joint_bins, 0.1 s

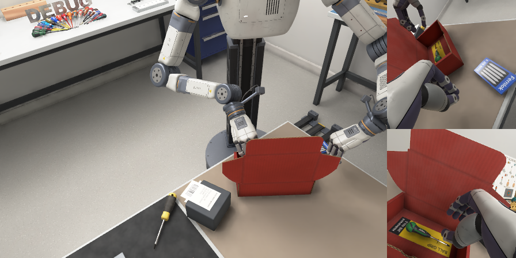R joints 9 28 -40 114 -3 -52 60, 510 -72 130, 28 34 -90, 96 -3 29, 29, tips 15 25 124, 21 69 125, 4 69 125, -12 70 122, -27 72 110. L joints 33 41 -46 82 87 -71 -73, 500 206 74, 0 0 -100, 4 100 0, 0, tips 14 -38 124, 20 -48 125, 4 -49 124, -13 -51 122, -28 -53 109. Torso joints 716. Base. Camera 1159 -273 864, -74 -1 -68, 6 100 -7

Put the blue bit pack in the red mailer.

128 128 128 128 128 128 128 79 128 128 128 128 128 128 128 128 128 128 128 128 128 128 128 122 132 129 136 126 134 136 63 127 144 130 129 114 130 127 111 131 127 114 130 124 115 130 128 128 128 128
